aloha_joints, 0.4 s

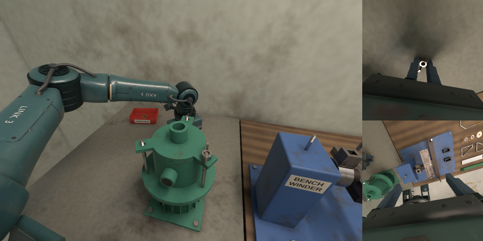R joints 152 29 -123 75 -41 107 -142, 421 -201 382, 0 0 -100, 0 -100 0, 110. L joints 99 35 -108 88 -82 77 -79, 513 175 12, 1 0 -100, 76 -64 0, 20. Torso joints 292. Base. Head 21 34. Camera 110 32 418, 77 30 -56, 36 -93 0
[1.731, 0.605, -1.892, 1.537, -1.434, 1.349, -1.376, 0.18, 2.648, 0.507, -2.144, 1.318, -0.719, 1.867, -2.477, 1.00, 0.292, 0.000, 0.000, 0.000, 0.369, 0.601]

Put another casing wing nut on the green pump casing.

[1.732, 0.606, -1.890, 1.539, -1.436, 1.342, -1.374, 0.00, 2.647, 0.506, -2.144, 1.315, -0.719, 1.868, -2.478, 1.00, 0.292, 0.000, 0.000, 0.000, 0.369, 0.601]
